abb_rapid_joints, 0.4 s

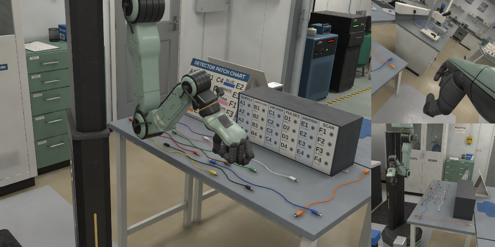R joints 73 0 136 13 -102 -2, 265 -368 247, 11 9 -99, 46 -89 -3, 27, tips 22 23 130, 23 85 130, 8 53 90, -13 49 80. Torso joints 808. Base. Camera -266 -1411 831, 32 87 -37, 95 -32 4
MoveAbsJ [73.4,0.0,136.2,12.8,-102.0,-1.7], vmax, fine, tool0;
g_MoveTo 27.0;
Set_thumb [21.9,22.6,130.3];
Set_index [22.5,84.6,130.5];
Set_middle [7.8,52.7,89.6];
Set_ring [-13.0,48.6,80.1];
Set_torso [807.5];
Set_base [0.0,0.0,0.0];

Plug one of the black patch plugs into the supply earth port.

MoveAbsJ [55.7,-7.6,140.1,-6.3,-96.3,27.2], vmax, fine, tool0;
g_MoveTo 18.1;
Set_thumb [22.1,27.6,129.1];
Set_index [23.4,78.8,129.5];
Set_middle [7.9,52.6,88.5];
Set_ring [-13.0,48.6,79.0];
Set_base [0.1,0.0,0.0];
